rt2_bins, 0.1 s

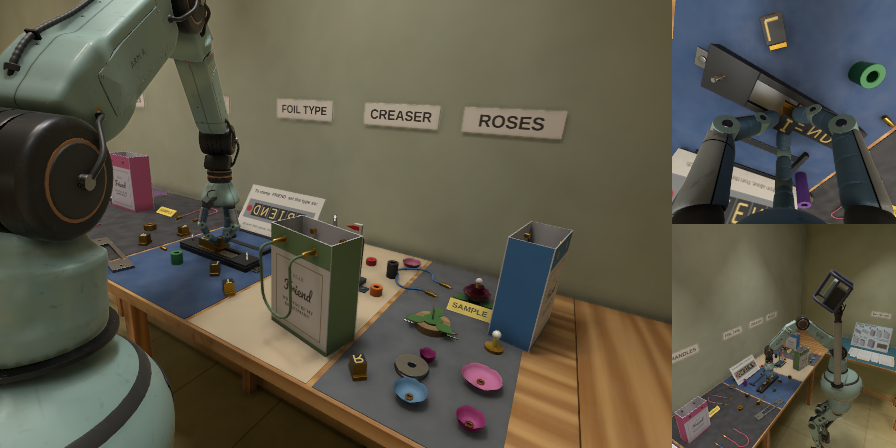R 450 276 61, -1 -1 -100, -1 100 -1, 19, tips 0 -15 144, 18 9 146, -16 9 146. Base. Camera -151 -429 396, 82 49 -31, 53 -85 5

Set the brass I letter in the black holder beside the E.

0 129 129 126 128 127 127 246 128 128 128 127 128 128 128 128 128 128 128 128
